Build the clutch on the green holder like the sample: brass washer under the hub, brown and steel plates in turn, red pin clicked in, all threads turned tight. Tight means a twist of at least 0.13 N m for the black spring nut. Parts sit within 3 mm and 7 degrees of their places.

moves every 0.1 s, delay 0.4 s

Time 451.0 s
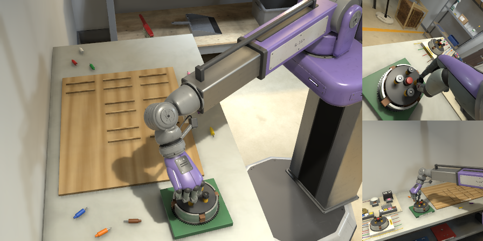C542 R506724426500600501546501411000t513535622i516561622m507533577r492529570l483530561e507671464

R501499501499560502500
R501499500500559502500m500501498r500500497
R501499500500559501500
R501499500500561501500
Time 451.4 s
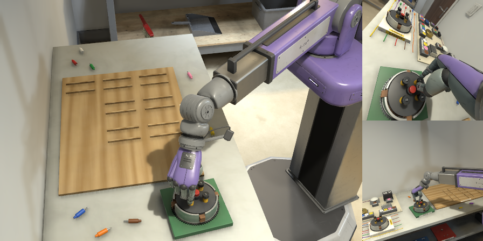C542 R507724426501600501473502404000t514535622i516561622m507532573r492528566l483530558e528671472

R500499500500563502500
R500498500501564502500
R500498500501564501500
R500499500501564500500
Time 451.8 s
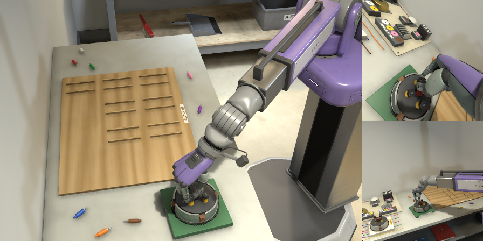C542 R507724427502600500412502452000t514535622i516561622m507533570r492529564l483531556e543671463

R500499500501565500500t506521491
R500498500501564500500
R500498501501563500500
R499498501501547499500
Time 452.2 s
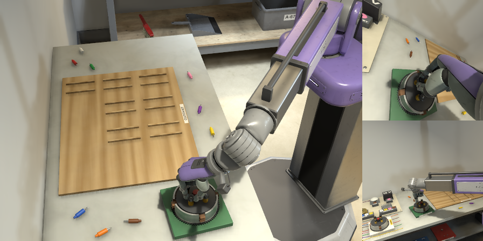C542 R507724426500600499410501544000t514535622i516561622m507533570r492529564l483531556e546671443

R499498501501524499500
hold
hold
Rt503518493i501489497
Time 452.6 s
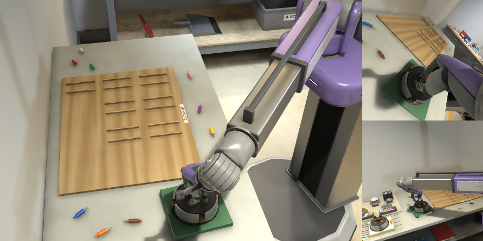C542 R507724426499600499473501596000t516535622i516561622m507533570r492529564l483531556e534672424

Rt502510497i501494499r500500499
R500498501500498500500t500503499i500499500r500500499
R500498501500494500500t500499500i501500500r499500500
R500497501500486500500i500501500r499500500
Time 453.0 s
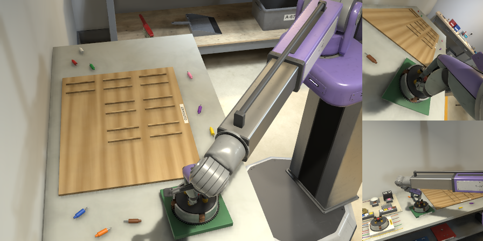C542 R507724426500600500484500599000t516535622i516561622m507533570r492529564l483531556e528672421

R501497501500474500500t500499500r500500499
R501497501500458500500r500500499
R501497502500444500500t500497499i499503500
R501497502499437501500t500493500i499507501m500500505r500500503l500500505
